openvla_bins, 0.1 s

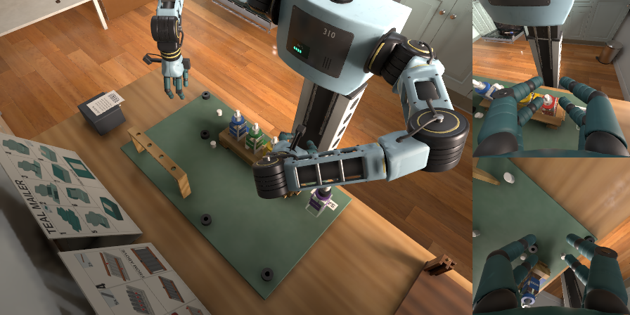R -195 -231 991, 0 56 83, 10 -82 56, 44, tips 18 -30 131, 19 30 131, -19 30 131, -19 -30 131. L 165 -29 769, 44 -31 84, 84 47 -26, 24, tips 18 20 131, 19 -20 131, -19 -20 131, -19 20 131. Base. Camera 1659, 1 -56 -83

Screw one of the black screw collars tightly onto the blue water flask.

133 133 131 128 111 102 99 128 128 128 128 128 128 128 128 128 128 128 128 137 142 120 107 117 139 55 128 128 128 128 128 128 128 128 128 128 128 128 128 128 128
